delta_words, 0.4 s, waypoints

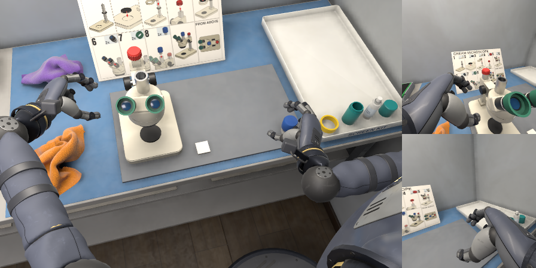R 215 717 474, -44 64 63, 57 -33 75, 64, tips 15 7 125, 24 86 125, 6 86 125, -10 40 66, -21 39 60. L -234 635 469, 57 75 34, 25 24 -94, 56, tips 15 -11 124, 24 -82 126, 6 -83 126, -10 -40 66, -21 -39 60. Base. Camera 1671, 2 86 52, 100 -2 0

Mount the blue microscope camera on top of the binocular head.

R right 68 down 48 away 29 tipnear 7 cw 18 tipleft 19 close 1t500500500m500500500r500500500l500500500 L right 0 open 1t500501500i500499500m501500500r500500500l500499499 B500500500
